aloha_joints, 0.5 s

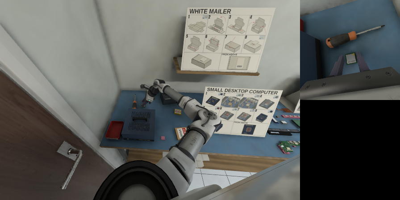R joints 68 82 -94 86 -71 68 -59, 796 -127 31, 17 50 -85, 94 -33 0, 38. Torso joints 677. Base. Head -16 45. Camera 248 -23 622, 68 -20 -71, -28 -96 0
[1.186, 1.423, -1.634, 1.494, -1.246, 1.180, -1.026, 0.34, 0.677, 0.000, 0.000, 0.000, -0.287, 0.785]

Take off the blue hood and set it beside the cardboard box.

[1.182, 1.671, -1.615, 1.686, -1.267, 1.299, -0.766, 0.34, 0.677, 0.000, 0.000, 0.000, -0.285, 0.785]
